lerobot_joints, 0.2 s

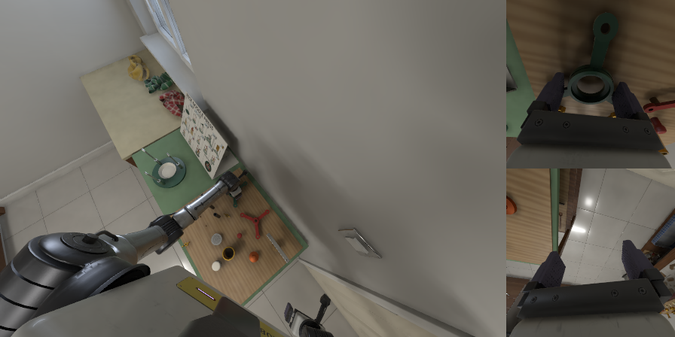R joints -58 15 -6 137 3 -78 15, 50 -250 203, 0 0 -100, 0 -100 0, 94. L joints 1 13 -19 79 13 -76 -9, 373 229 45, 0 0 -100, -43 -90 0, 79. Torso joints 616. Base. Head 27 68. Camera 211 26 960, 33 17 -93, 46 -89 0
{"right_j1.pos": -58.0, "right_j2.pos": 15.4, "right_j3.pos": -5.8, "right_j4.pos": 136.8, "right_j5.pos": 3.1, "right_j6.pos": -77.7, "right_j7.pos": 15.5, "right_grip.pos": 100, "left_j1.pos": 0.9, "left_j2.pos": 12.9, "left_j3.pos": -19.0, "left_j4.pos": 78.8, "left_j5.pos": 12.9, "left_j6.pos": -76.0, "left_j7.pos": -9.4, "left_grip.pos": 84, "t1.pos": 616.3, "forward.pos": 0.0, "left.pos": 0.0, "turn_left.pos": 0.0, "pan.pos": 27.2, "tilt.pos": 68.0}

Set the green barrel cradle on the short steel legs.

{"right_j1.pos": -58.0, "right_j2.pos": 15.4, "right_j3.pos": -5.8, "right_j4.pos": 136.8, "right_j5.pos": 3.1, "right_j6.pos": -77.7, "right_j7.pos": 15.5, "right_grip.pos": 100, "left_j1.pos": 0.9, "left_j2.pos": 12.9, "left_j3.pos": -19.0, "left_j4.pos": 78.8, "left_j5.pos": 12.9, "left_j6.pos": -76.0, "left_j7.pos": -9.4, "left_grip.pos": 61, "t1.pos": 616.3, "forward.pos": 0.0, "left.pos": 0.0, "turn_left.pos": 0.0, "pan.pos": 27.2, "tilt.pos": 68.0}
